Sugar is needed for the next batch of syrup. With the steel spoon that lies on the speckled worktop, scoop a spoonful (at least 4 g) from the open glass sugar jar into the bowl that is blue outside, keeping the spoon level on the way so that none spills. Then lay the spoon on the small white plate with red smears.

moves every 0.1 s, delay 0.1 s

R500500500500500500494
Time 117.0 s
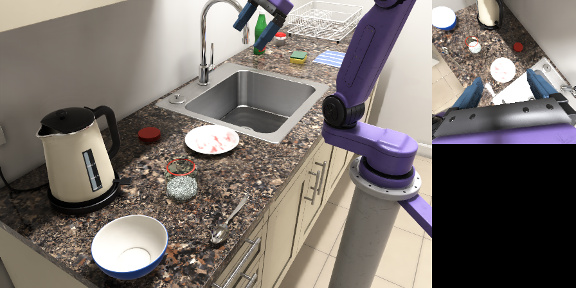C533 R519569489443582490452477585094e585529437

R499507493499498500500
R498517482498496500486
R497526472496493499500
R497532465495491499491
R497535462495491499500
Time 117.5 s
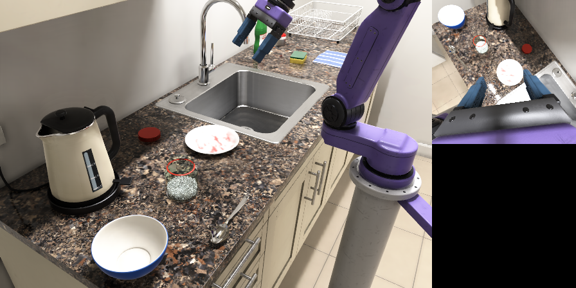C533 R518578480445581482446481582071e587529434

R497536461495491499492
R497536461495490500500
R497536461494490500491
R497536461494491500500
R498536461494491500491
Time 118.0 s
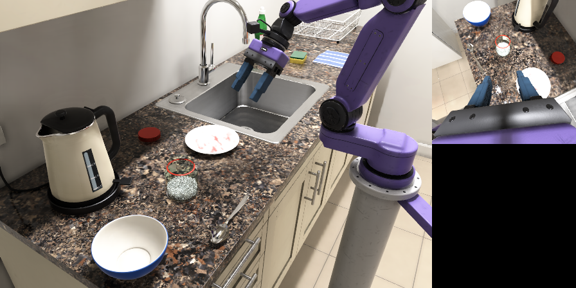C533 R516598458450579464431489572054e588530432

R499528470496492500500
R499516482498495500500
R499509490498498500500
R500508492498498500500
R499508492499498500500
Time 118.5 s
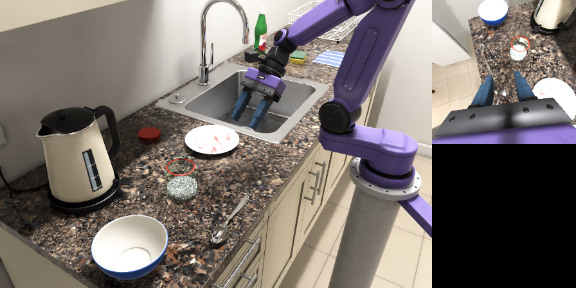C533 R516609446454576455424493565045e584529435

R498508492499498500500e484498494
R499508491499498500500e477497487
R500508491499498500500e481498490
R500509490499498500494e485499496
R499514485498496500500e480499499
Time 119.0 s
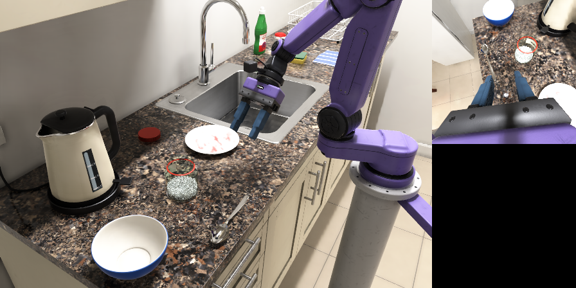C533 R515614441456575451422495562045e576528432

R498521478496495500500e473500503
R498524473496494500500e471502507
R498528469496493501500e469506511
R497532466495492501500e466511515
R498530468495492501500e467515514
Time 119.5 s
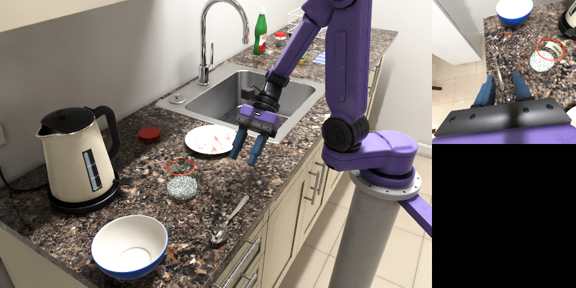C533 R515628427461570440415498553039e562529435

R499524475496494501500e474515508
R499514485498497500497e486510503
R499505494e496504499
R500501499500499500500e500501498
hold
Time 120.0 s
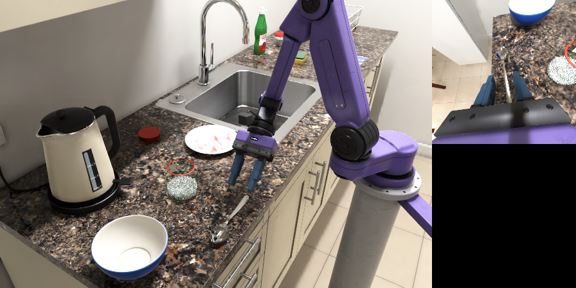C533 R514636417466567434411500546039e550535439

R500500500500500500500
hold
hold
hold
R497511494
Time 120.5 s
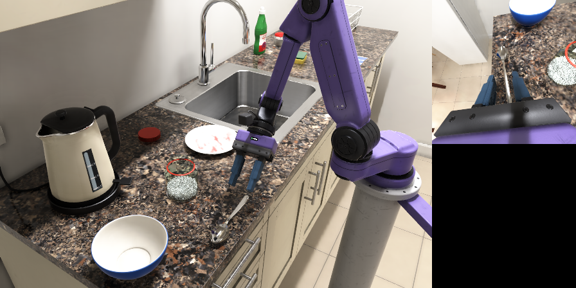C533 R514637417466567434411500546036e550535439

R494522489500500500497e484516502
R494524489e485520500
R495521491e488517500
R497516495e491513501
R499511498
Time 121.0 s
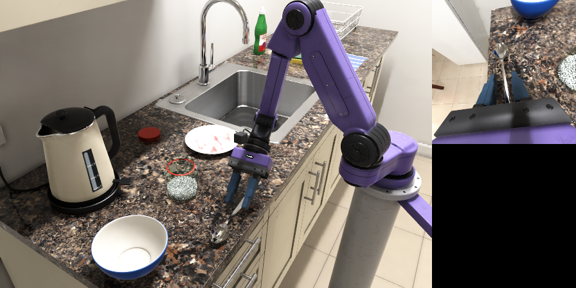C533 R511647412466567434411500546033e543543440

R500506500
R500503500
hold
hold
hold
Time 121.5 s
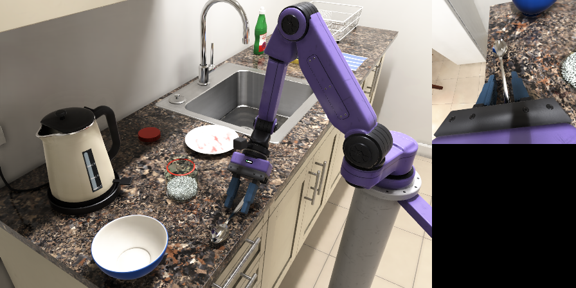C533 R511650412466567434411500546033e542546440

R500501500
R500501500500500500467
R500501500
hold
hold
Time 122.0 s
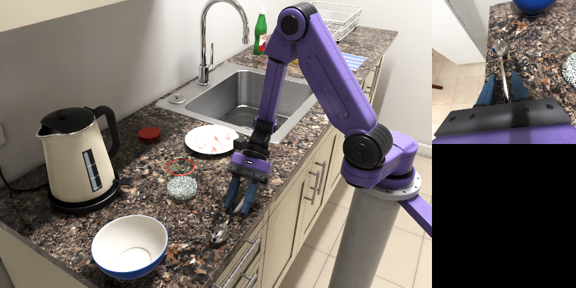C533 R511650412466567434411500546033e541546441

hold
hold
hold
hold
R499486503501501499500
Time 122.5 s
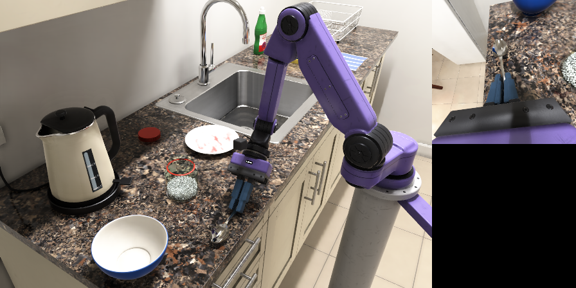C533 R511650412466567434411500546009e541546441

R497471507503502498500
R494463513505502497500e531472472
R491460519506503496500
R488459524508504495500
R486460527509504494500
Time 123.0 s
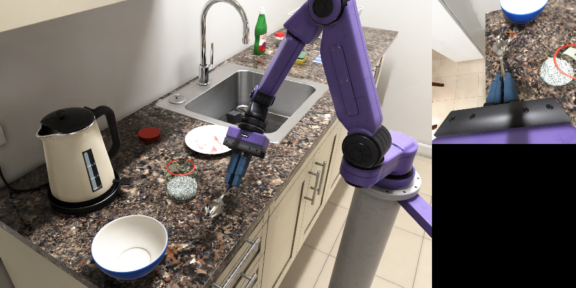C533 R508633419467575442413501550009e553535430

R484462530510505493500
R482465533511506492500
R480472535511506492500
R478479535512506492500
R477485535512506492500
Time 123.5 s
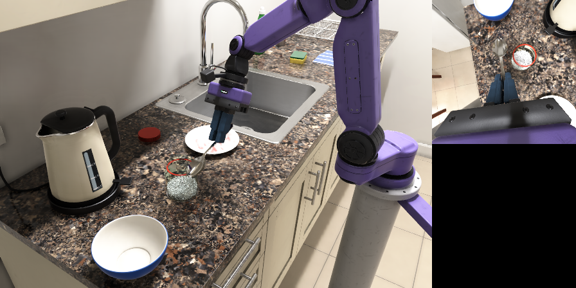C533 R498614437474589462419501558009e561530424

R478489533511506493500
R486494521506503496500
R495498508502501499500
hold
hold
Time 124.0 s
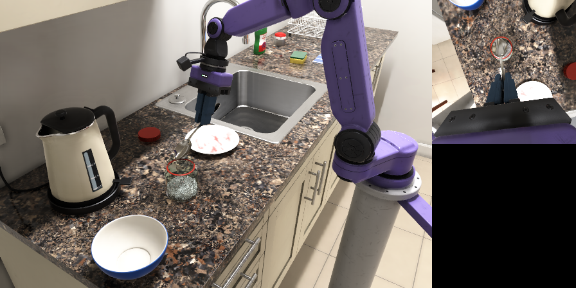C533 R491610448481595476423500563009e554531428

R498501498506500495500
R496502496512500490500
R494502494515500489500
R494502493514500489500
R494501492514500488500
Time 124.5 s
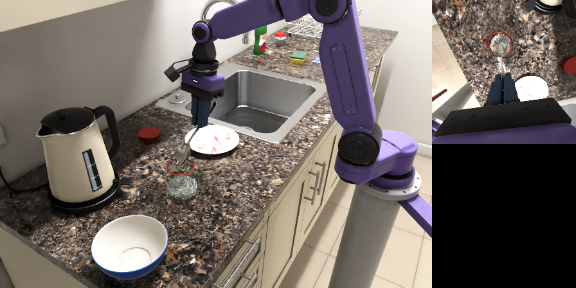C533 R489611446494600494423499563009e551532424

R493501492514500488500
R493502492514500489500
R493504491514500489500
R493505491514500489500
R493507492514500488500
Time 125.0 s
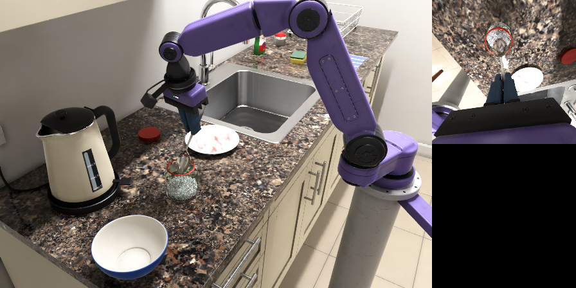C533 R485612442514597518423499564009e541537418

R493510492514500488500
R494513493513500490500
R496513495509500493500
R498513498505500495500
R499512500501500498500
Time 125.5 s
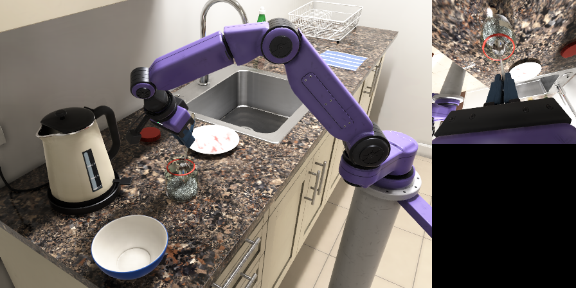C533 R482618438532586540423499564009e528547412

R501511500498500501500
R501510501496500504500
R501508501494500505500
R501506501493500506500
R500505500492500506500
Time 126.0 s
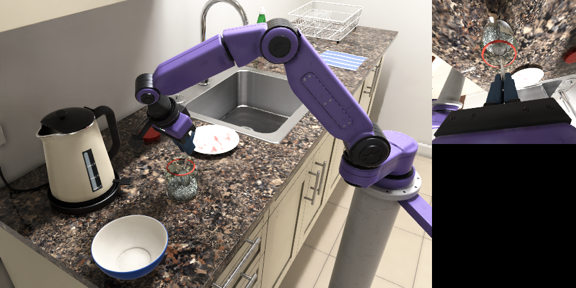C533 R482623439529589536423499564009e528547413

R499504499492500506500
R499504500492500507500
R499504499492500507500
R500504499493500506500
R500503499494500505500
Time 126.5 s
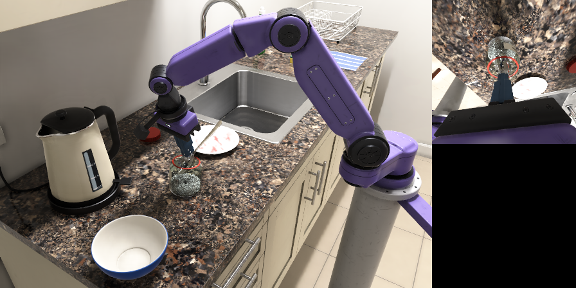C533 R482626438517596522423500564000e532543416

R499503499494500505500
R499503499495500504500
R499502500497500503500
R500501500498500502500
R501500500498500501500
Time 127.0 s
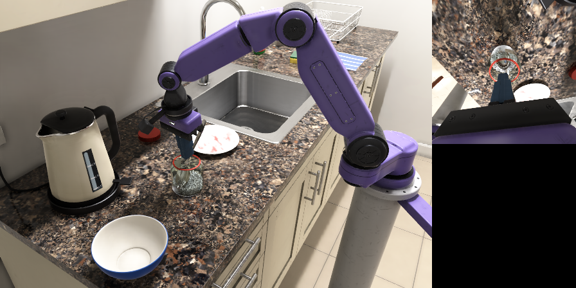C533 R482627438510599513423499564000e535541418

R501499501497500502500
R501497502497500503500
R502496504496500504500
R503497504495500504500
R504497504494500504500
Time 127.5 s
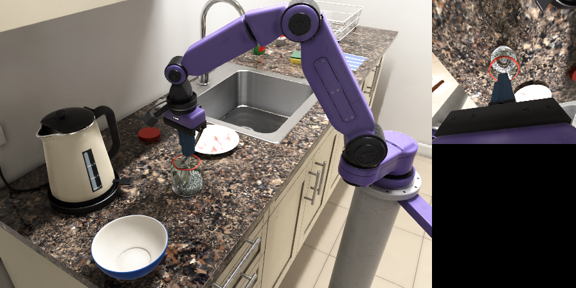C533 R483626439505600507423499564000e538539420

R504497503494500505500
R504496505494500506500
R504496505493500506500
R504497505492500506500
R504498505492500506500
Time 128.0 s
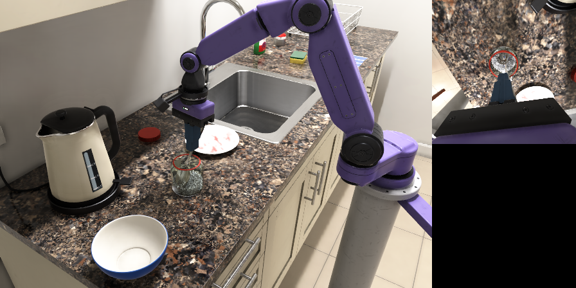C533 R485624441494600494423499564000e543536423

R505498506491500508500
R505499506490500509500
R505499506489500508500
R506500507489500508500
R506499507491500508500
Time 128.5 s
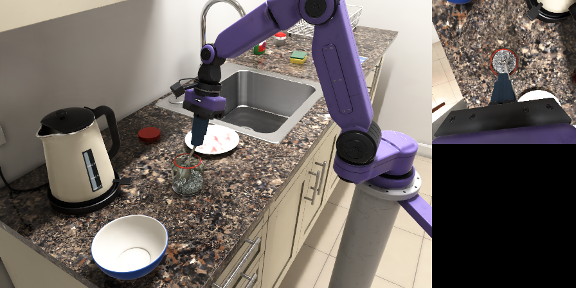C533 R487623445480595475423500564000e548534429

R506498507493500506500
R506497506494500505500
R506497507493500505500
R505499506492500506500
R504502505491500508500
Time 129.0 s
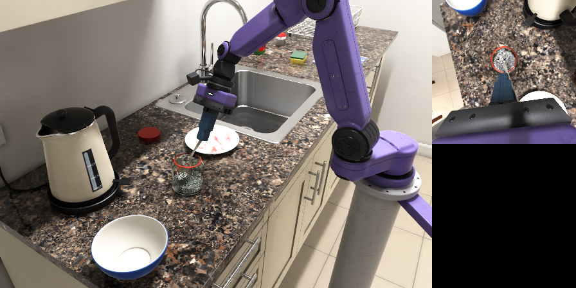C533 R490622448468587462423500564000e551534434

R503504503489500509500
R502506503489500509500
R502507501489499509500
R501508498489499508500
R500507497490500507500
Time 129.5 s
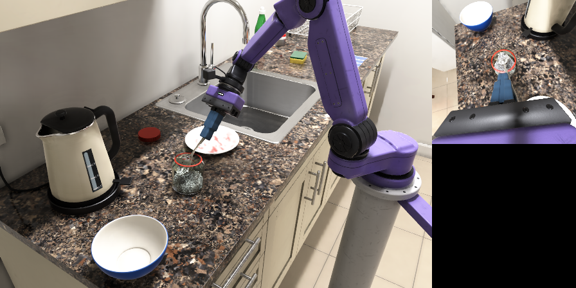C533 R492623451455573448423499564000e550536444

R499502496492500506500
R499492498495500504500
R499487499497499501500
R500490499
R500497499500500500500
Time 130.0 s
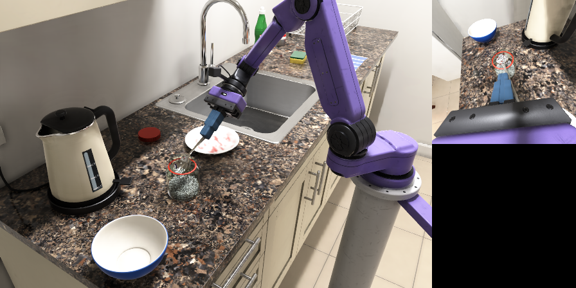C533 R492621450449561439423500564000e549538448

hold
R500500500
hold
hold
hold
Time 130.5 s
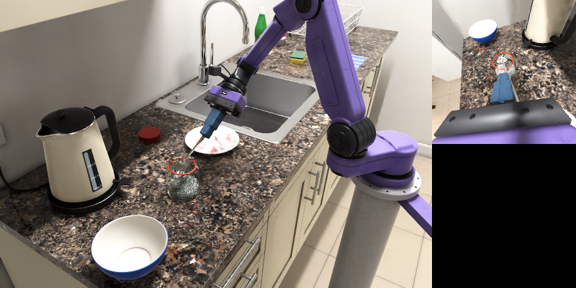C533 R492620450449561439423500564000e550537448

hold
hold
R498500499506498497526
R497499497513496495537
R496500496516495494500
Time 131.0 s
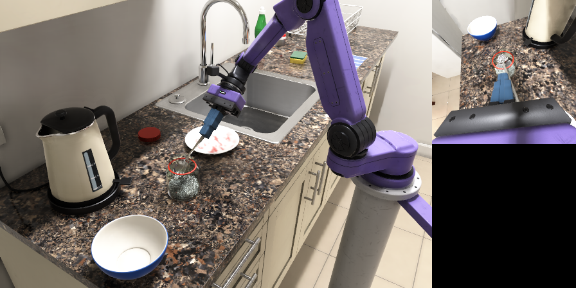C533 R491620449452566442422498562000e550537446

R496501496516495493500
R495502497515495493500
R495503498515496494500
R495505498514496495500
R496506499512496496500
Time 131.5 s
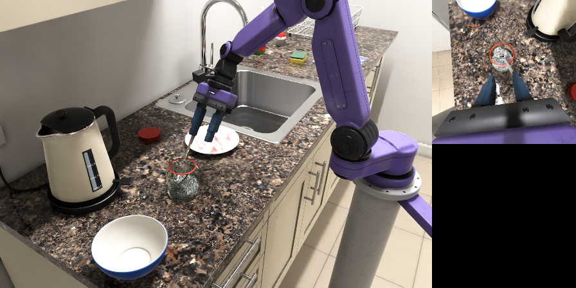C533 R489621448466585461416490553037e551534436

R499508501508497496500
R500511501505499497500
R501510500502499498500
R501508498
hold
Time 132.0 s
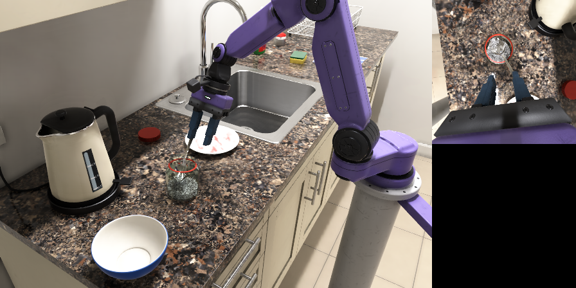C533 R488624449471591471413487548037e550534433

hold
hold
hold
hold
R499499496
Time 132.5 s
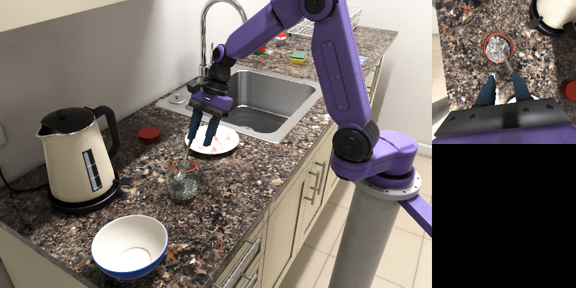C533 R488625449471591471413488548037e550534433

R498497492
R497496491
R497495491
R497493493
R498491495
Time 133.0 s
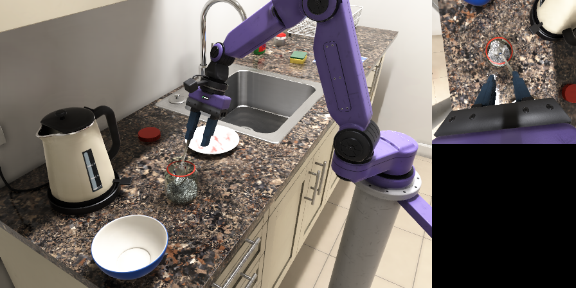C533 R487622445471591471413488548037e550533431

R497490497500497499500
R495492499500493497503
R492497500501489495500
R489501499501485493505
R489503499501484493500
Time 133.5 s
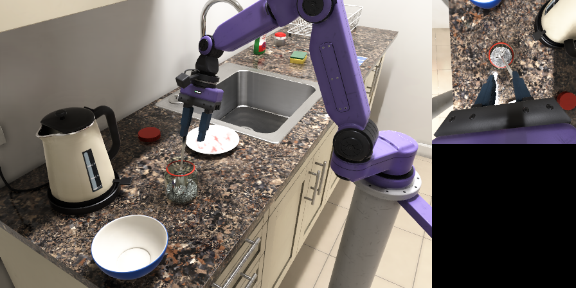C533 R484618444481593468407493536037e548534431

R490504499501485494500e478514504
R494503499501491496500e486510501
R498502499500496498500
R499501500500499500500
hold
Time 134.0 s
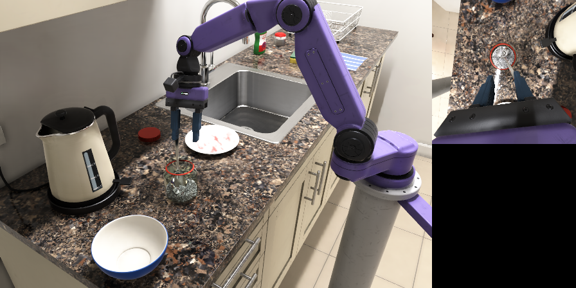C533 R480620443494594467402500518042e539539434

hold
hold
hold
hold
hold
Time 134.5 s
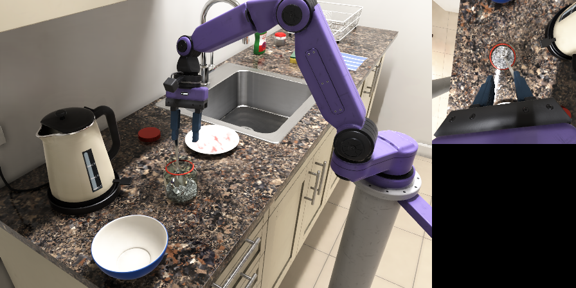C533 R480620443494594468402500519042e539539434

hold
hold
hold
hold
hold
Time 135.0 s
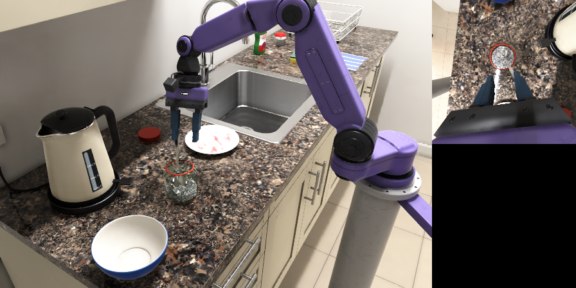C533 R480620443494594468402500519042e539539434

hold
hold
hold
hold
hold
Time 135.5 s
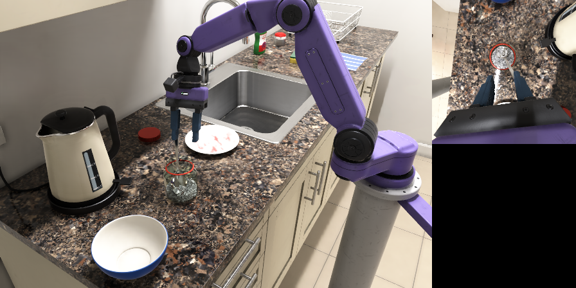C533 R480620443494594468402500519042e539539434

hold
hold
hold
hold
hold
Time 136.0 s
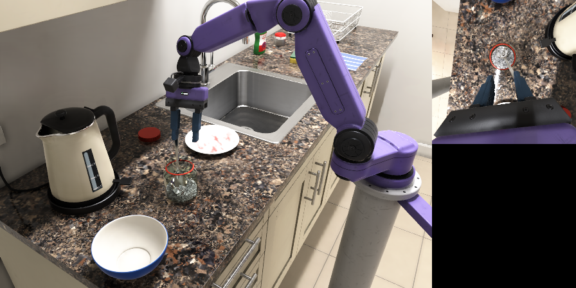C533 R480620443494594468402500519042e539539434

hold
hold
hold
hold
hold
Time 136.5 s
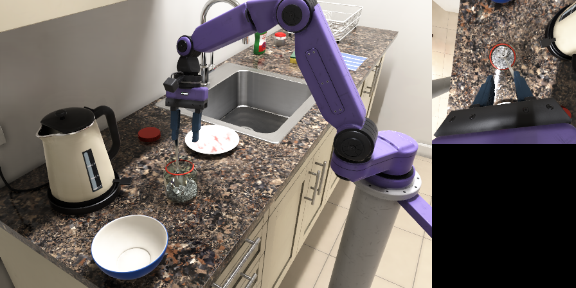C533 R480620443494594468402500519042e539539434

hold
hold
hold
hold
hold
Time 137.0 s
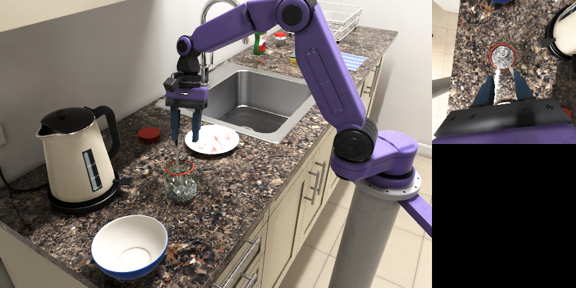C533 R480620443493594468402500519042e539539434

hold
hold
hold
hold
hold
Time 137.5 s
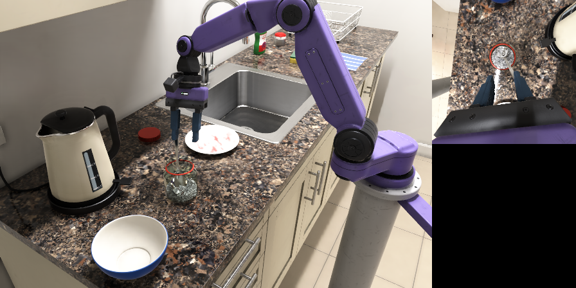C533 R480620443493594468402500519042e539539434

hold
hold
hold
hold
hold
